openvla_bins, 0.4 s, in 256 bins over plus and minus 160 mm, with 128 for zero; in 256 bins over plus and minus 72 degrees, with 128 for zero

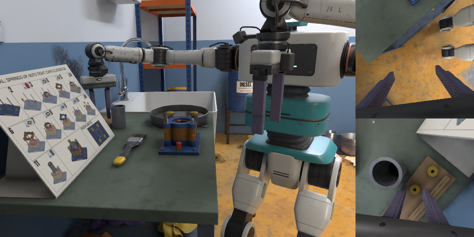R -310 -10 1119, 3 96 27, -91 13 -39, 42. L 211 8 645, 2 96 27, 60 -23 77, 106. Base. Camera 331, -2 -96 -27

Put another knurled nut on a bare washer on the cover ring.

128 140 132 128 128 128 84 128 128 128 128 128 128 211 128 128 128
